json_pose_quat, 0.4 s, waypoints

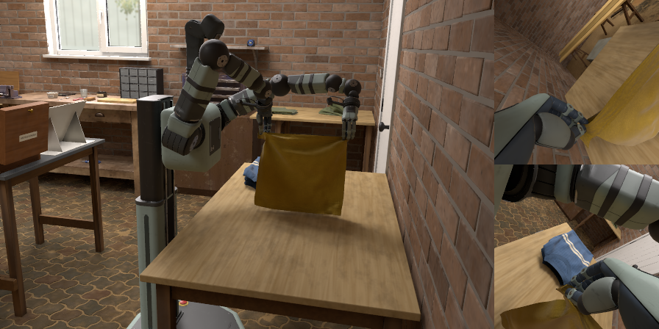R 290 101 1105, 0 -1 -100, -3 100 -1, 0, tips 15 40 101, 18 49 105, 3 44 104, -11 43 102. L 608 105 1109, 1 -5 -100, -1 100 -5, 0, tips 12 -41 101, 19 -48 106, 3 -45 104, -10 -40 102. Base. Camera 596 -1590 1438, -20 94 -26, 98 21 2
{"right": {"position": [0.290, 0.101, 1.105], "rotation": [0.001, -0.013, 1.000, -0.003], "gripper": 0.000, "thumb": [0.015, 0.040, 0.101], "index": [0.018, 0.049, 0.105], "middle": [0.003, 0.044, 0.104], "ring": [-0.011, 0.043, 0.102]}, "left": {"position": [0.608, 0.105, 1.109], "rotation": [0.003, -0.007, 1.000, -0.025], "gripper": 0.000, "thumb": [0.012, -0.041, 0.101], "index": [0.019, -0.048, 0.106], "middle": [0.003, -0.045, 0.104], "ring": [-0.010, -0.040, 0.102]}, "base": [0.000, 0.000, 0.000]}

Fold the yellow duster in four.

{"right": {"position": [0.289, 0.132, 1.131], "rotation": [0.002, -0.006, 1.000, -0.004], "thumb": [0.017, 0.061, 0.089], "index": [0.016, 0.030, 0.096], "middle": [0.004, 0.039, 0.100], "ring": [-0.011, 0.042, 0.102]}, "left": {"position": [0.608, 0.132, 1.133], "rotation": [0.002, 0.000, 1.000, -0.025], "gripper": 0.001, "thumb": [0.017, -0.062, 0.089], "index": [0.017, -0.028, 0.096], "middle": [0.004, -0.037, 0.101]}}
